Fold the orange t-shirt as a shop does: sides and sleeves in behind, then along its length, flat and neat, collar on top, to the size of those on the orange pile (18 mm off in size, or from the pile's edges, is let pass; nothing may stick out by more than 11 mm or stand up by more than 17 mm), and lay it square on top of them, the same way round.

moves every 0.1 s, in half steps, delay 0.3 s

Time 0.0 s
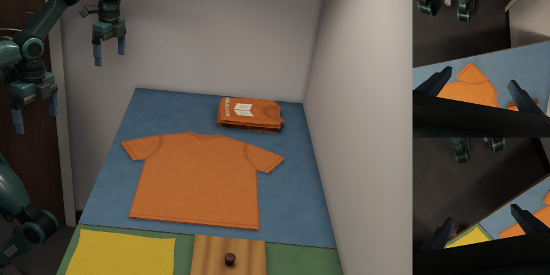C531 R404675537500600501548499588110e345633491 L438664626500600500548500588110e394626684

hold
B503499503
B513497512
B525495523
B538493534
B549491544
B557489551
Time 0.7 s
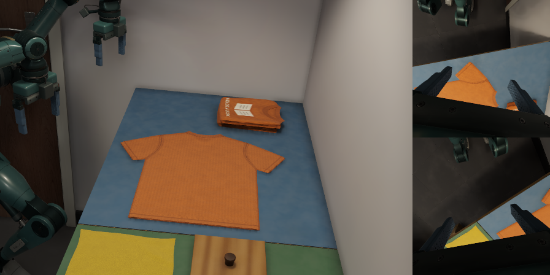C531 R407675537500600501546499589110e347633490 L440664627500600500546500589110e394626684

B562489556
B564489558
B564489559
B561489556
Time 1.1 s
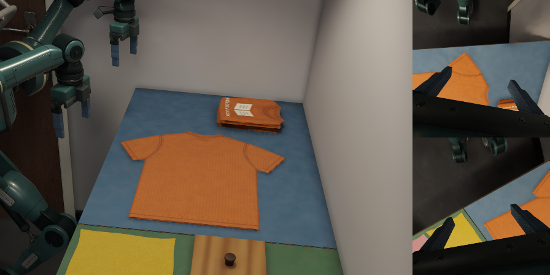C531 R431675536500600501534499594110e375633483 L452664629500600500534500594110e398626680

B555490551
B547492543
B537493534
B525495523
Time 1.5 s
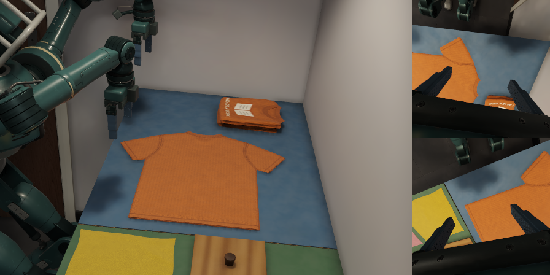C531 R462675539500600501517499599110e415633478 L466665635500600500517500599110e404626676

B512497511
hold
hold
hold
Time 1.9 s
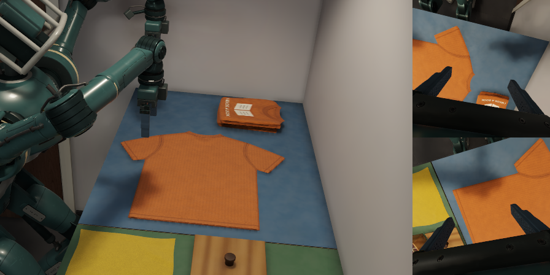C531 R477675544499600501508499600110e440633478 L473665639499600500508500600110e409626675

hold
hold
hold
hold
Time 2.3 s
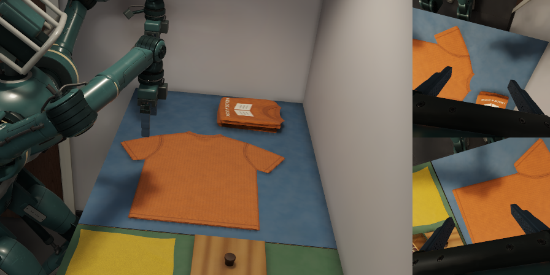C531 R477675544500600501508499600110e441633478 L473664640500600500508500600110e409626675

L499500502
L498502506498496499500
L496502514498492499500
L494504520498490499500
L492506523497486498500e479508513
L488508528494484498500e473510515
L486510532494482498500e471516519
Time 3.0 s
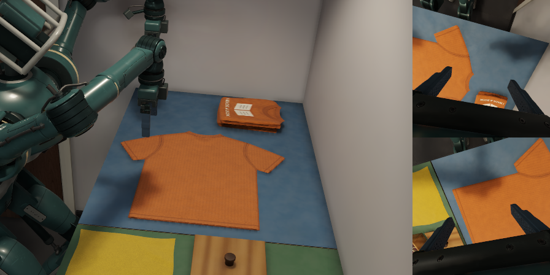C531 R477675544500600501508499600110e441633478 L472665641500600499504501600110e407628676

L485514533492478497500e471524522
L484518535491476499500e469530525
L482522534488476499500e468534527
L482528531488476499500e468538527
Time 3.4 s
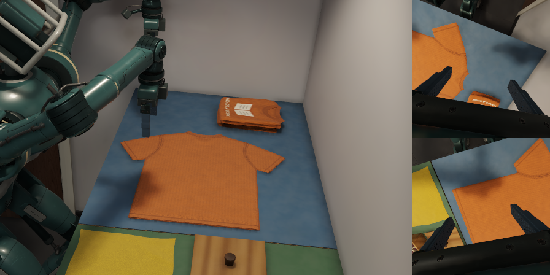C531 R477675544500600501508499600110e441633478 L470666647502600496494504600110e403630679

L481532528486476500500e469544528
L483536522484476502500e472550527
L486542514482476502500e478554526
L488546507483478503500e483558525
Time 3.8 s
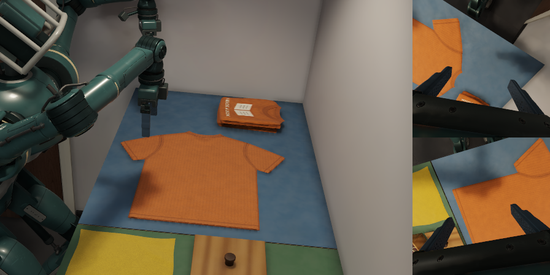C531 R477675544500600501508499600110e441633478 L466671654504599489477512596110e396637685

L492548497482480505500e492562523
L496550485481484507500e501562520
L501550474481486507500e508562517
L503546463481490507500e514562514
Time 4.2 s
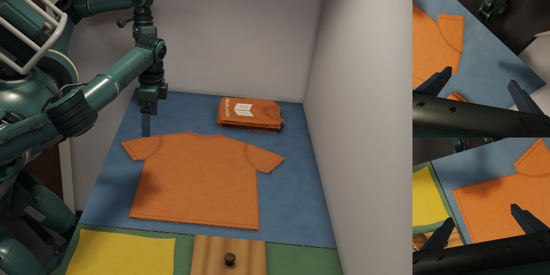C531 R477675544500600501508499600110e441633478 L463680657506597477460524589110e391649690

L503544452483492508500e525566512
L505540443486496507500e536560507
L507534435488500507500e545550504
L506530430492502509500
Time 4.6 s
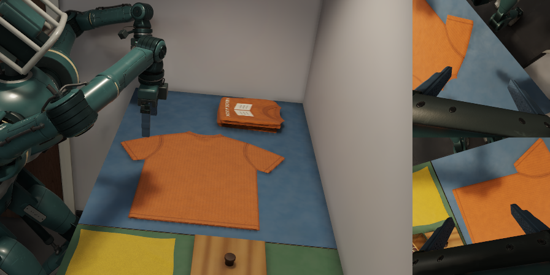C531 R477675544500600501508499600110e441633478 L463690652505593464450533580110e392662694

L505524424494504508500
Re500500500 L502520422497506508500e559526491
L499514422501508506500e560514490
Re500498500 L496512420504508505500e563500485
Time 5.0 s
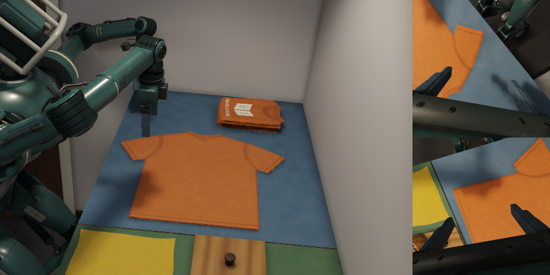C531 R477675544500600501508499600110e441633478 L464698638500590456447537576110e401674695

Re498500499 L492512425507508504500e561494481
Re500502500 L489508437511508502500e556486482
L486506442513508502500e553480478
L486506449514506500500e549474477
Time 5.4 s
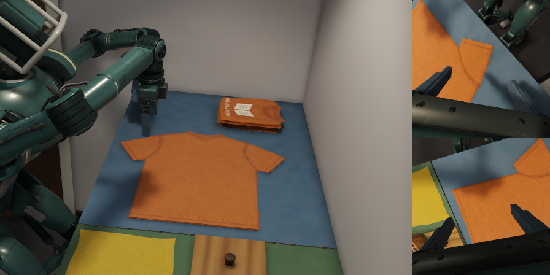C531 R477675544500600501508499600110e441633478 L464702620493590457449534579110e417677691

L485506458516504498500e542468477
L485508466519504496500e536458478
L486508474519502496500e534458475
L487506479519500496500e527456477
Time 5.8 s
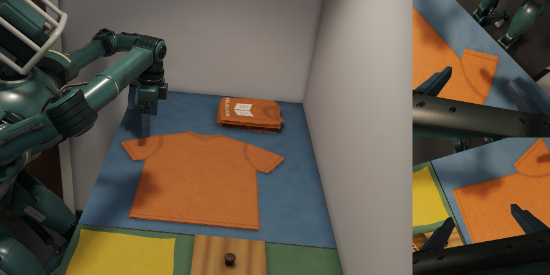C531 R477675544500600501508499600110e441633478 L462703609490593466453526584110e426673688

L489506488518500495500e520456477
L490506493518500495500e516460480
L492506497516498494500e512466482
L493506500515498496500e508466484
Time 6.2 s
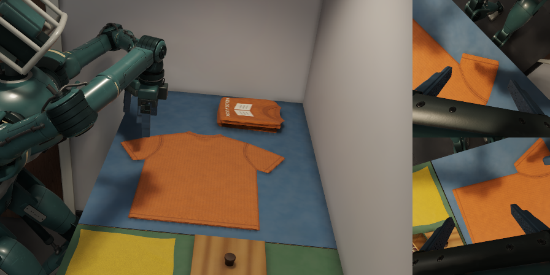C531 R477675544500600501508499600110e441633478 L459704603493598480455515588110e433664683

L494504501513498494500
L496502502511498495500e504472483
L496502502509498497500
L498502503507498497500e500482493
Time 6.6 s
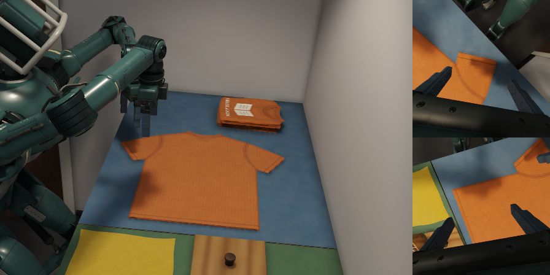C531 R477675544500600501508499600110e441633478 L457706602497600492455506589110e436656679

L499502502504498498500
hold
hold
R499504497 L500502500
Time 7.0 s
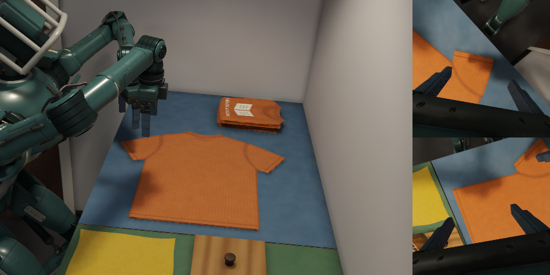C531 R477675544500600501508499600110e441633478 L456706603500600499453501589110e437652676

R497508493500500500492 L500504500500500500494
R494518487 L500508500
R492526480500500500486 L500512500502500501491
R490534476 L500516500
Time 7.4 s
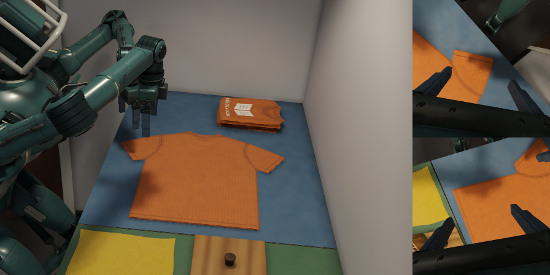C531 R477675543500600501508499600110e441633478 L456706603500600500453500588110e437651676

R488540471500500500488 L498518499500500500491
R488550468 L498522499
R487556465500500500484 L498526499500500500489
R486562464e490524462 L501528498
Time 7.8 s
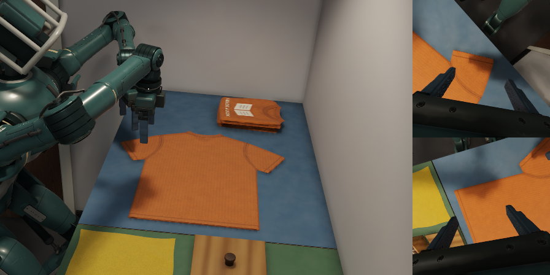C531 R475680540500600501508499600093e441636473 L456709603500600500453500588097e437652676

R486566464499500502481e490524462 L498528499500500500487
R487568465e492528466 L498530499
R488570468500498500481 L498530499500500500487
R491572470 L498530499
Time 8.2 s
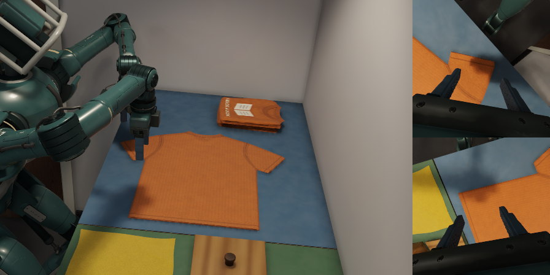C531 R473692532500600501508499600069e439641465 L456714603500600500453500588077e439654676

R495570472500500500488 L499528497500500500489e508506496
R497568476 L499528497e507502493
R497564479 L498526499500500500492
R497558483 L500524500
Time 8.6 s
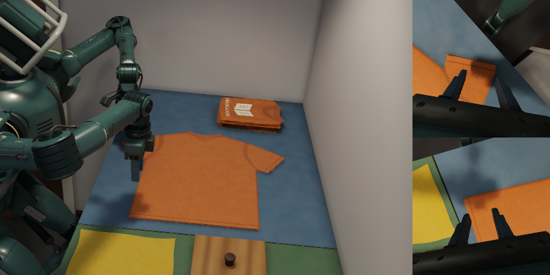C531 R470707525500600501507499600041e438648457 L455720602500600500453500588056e440656676

R499552487 L500520500500500500496
R499544490 L500516500
R500536493e503510499 L498514499
R501524496 L498510499
